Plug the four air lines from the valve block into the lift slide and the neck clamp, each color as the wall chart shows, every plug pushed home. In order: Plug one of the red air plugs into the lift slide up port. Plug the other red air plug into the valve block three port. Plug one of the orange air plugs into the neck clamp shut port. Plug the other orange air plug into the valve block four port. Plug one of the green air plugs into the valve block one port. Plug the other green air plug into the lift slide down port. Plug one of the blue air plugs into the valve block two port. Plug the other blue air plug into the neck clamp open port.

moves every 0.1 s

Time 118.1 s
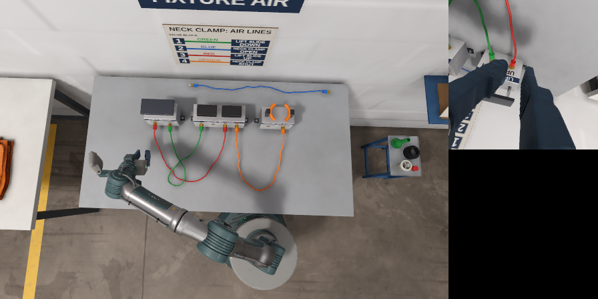C580 R411783295500584554400500499024e496723215

R509505510
R516512520499501500500
R523517528
R527521534499501500500
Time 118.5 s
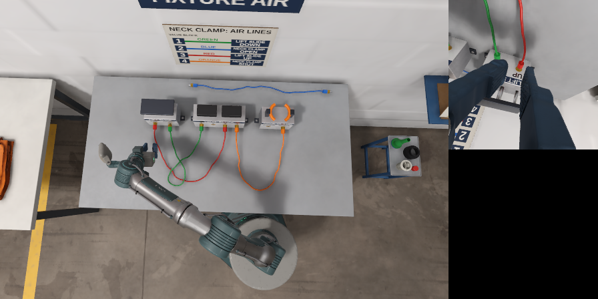C580 R418790305501585553400500500024e497723219

R529522536499501501500
R528524537498501501500
R526524535
R520522530499500500500
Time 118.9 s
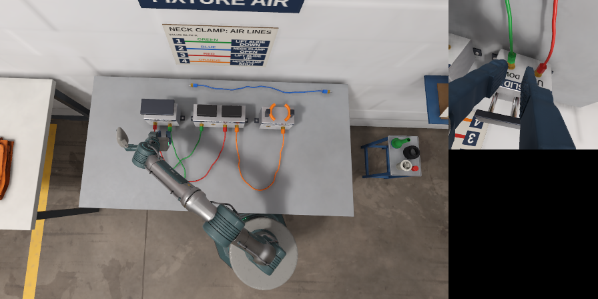C580 R429801321500586550400500501024e500725227

R515519522
R509514514500501500500
R504509507
R501503502
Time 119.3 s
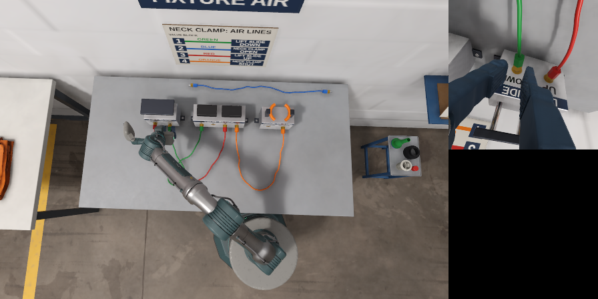C580 R432806326501587550400500502024e500728231

R501500500
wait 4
R501499500
hold
hold
hold
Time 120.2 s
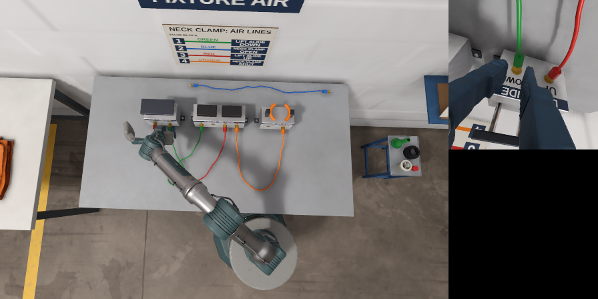C580 R432807327501587550400500502024e500728232

R502502500
R502507501
R501512504
R501514506500499500500
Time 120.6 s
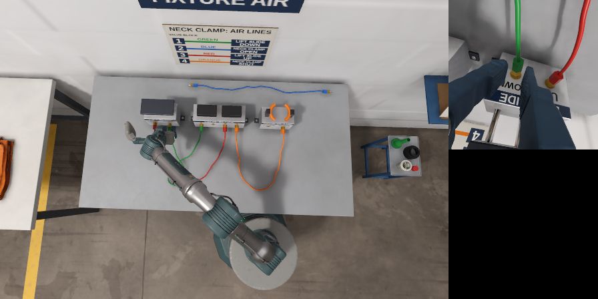C580 R432811328501587550400500502024e499729233

R501514506
R501512506
R501507504
R501503502
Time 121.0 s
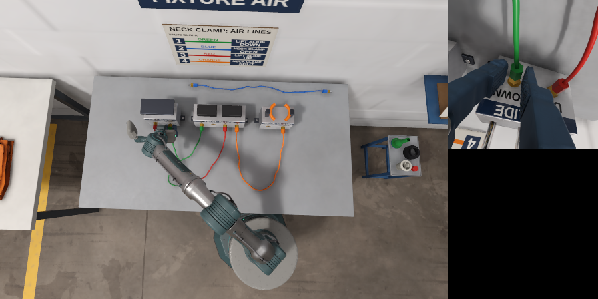C580 R432816331501587550400500501024e498731235

hold
R501500500
hold
hold
R502498499500500500476
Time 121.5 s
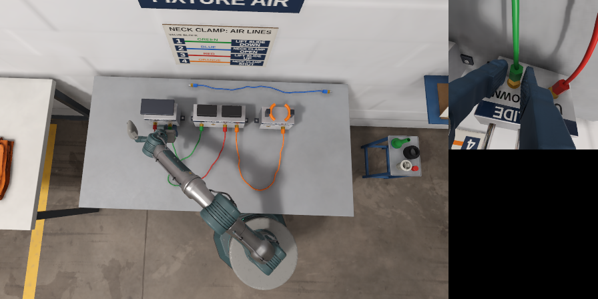C580 R432817331501587550400500501024e497732235

R503498499
hold
hold
hold
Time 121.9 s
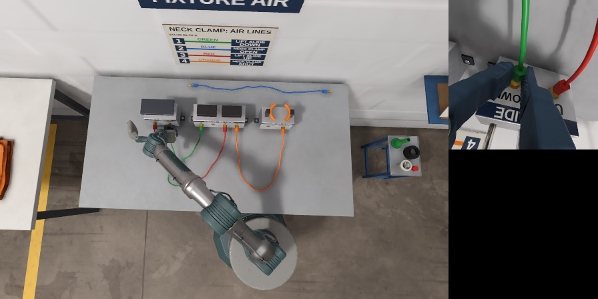C580 R432817331501587550400500501015e498732235

R502498505
R502498511
R502498513
R502498512
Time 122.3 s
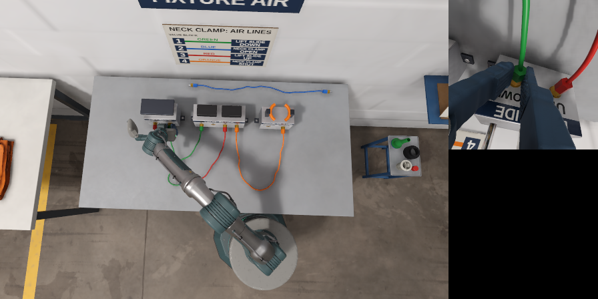C580 R432817332501587549400500502015e497733237

hold
hold
R501498504
R501498501
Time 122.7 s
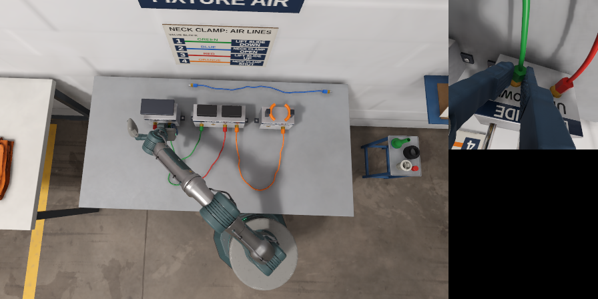C580 R432817332501587549400500502015e497733237

R501498499
R502498498
R502498498
hold
hold
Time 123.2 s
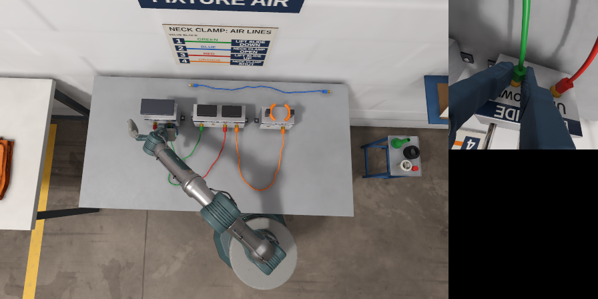C580 R432817332501587550400500501015e498732236

R502498498500500500510
R502498498500500500509
hold
R501498499
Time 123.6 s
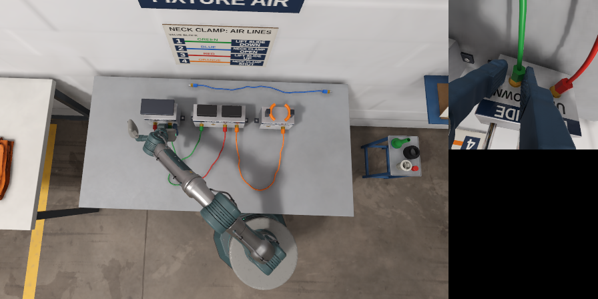C580 R432817332501587550400500501024e498732236

R501495497
R500490494
R504483488500501501500
R514476480499504502500
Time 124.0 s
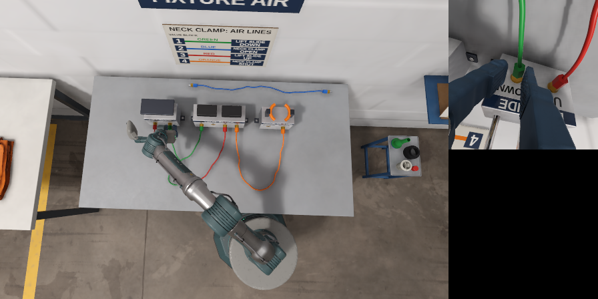C580 R433812328501587550400499502024e499730234

R527474474499506503500
R537479471499508504500
R543485471499510505500
R546488472499511505500
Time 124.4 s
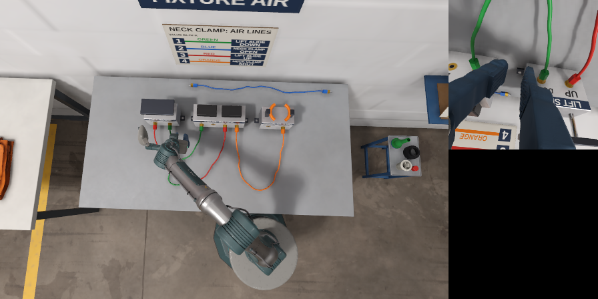C580 R449804316501587549401492515024e511718223

R548490473499511504500
R549491474499510504500
R550492476499510504500
R551493479499511504500
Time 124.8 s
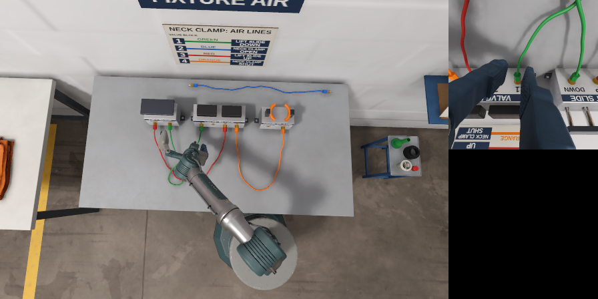C580 R470800306502588548406486530024e527710210

R552494482500511504500
R554495486500510504500
R554496489500510505500
R555498493501510504500
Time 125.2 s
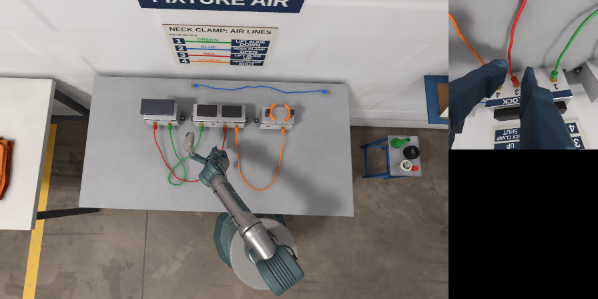C580 R493799301502587548413478543024e540706198

R555498495501511504500
R554498497501511504500
R555499498501510504500
R555499499501510504500
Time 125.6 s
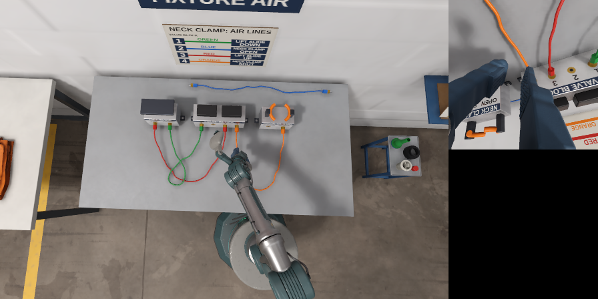C580 R517799300503587549422471555024e547705188

R555498499502510503500
R555498498502510503500
R555499498502510503500
R555499499503510503500
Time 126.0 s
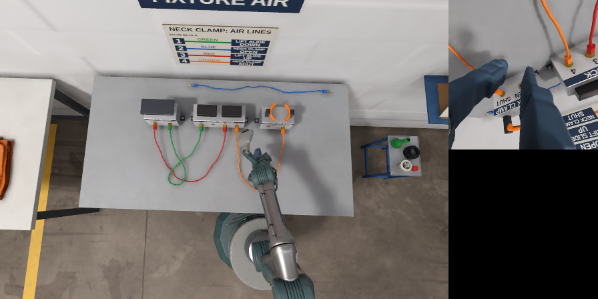C580 R540799300505586551433465565024e548705181

R554498501503511503500
R554499503503511503500
R554499509503510503500
R553500516503510503500
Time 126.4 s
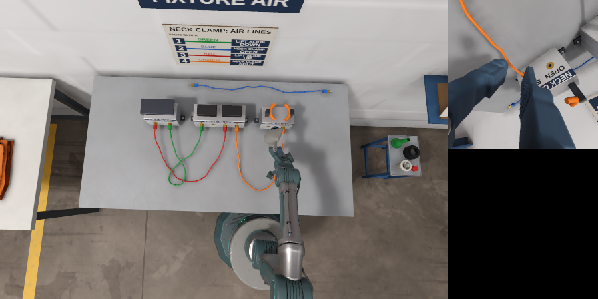C580 R563799303507584554446458572024e546705181

R550500524503510502500
R546500531503510502500
R541500536504510502500
R537501540504510502500
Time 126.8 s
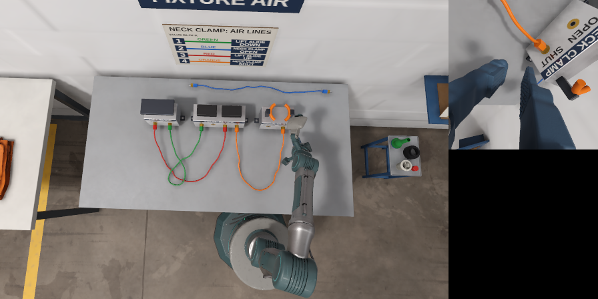C580 R582800317511582556459452578024e549705196

R534501543504510502500
R533501545505510502500
R533501545505510502500
R533500544505510502500
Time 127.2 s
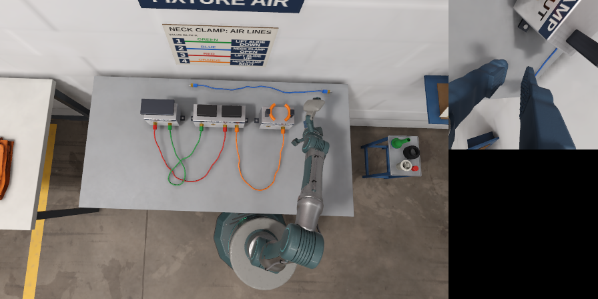C580 R594801334515580558471447580024e556709214

R532500544505510501500
R532501544506509501500
R532503545506509501500
R531505545506510501500
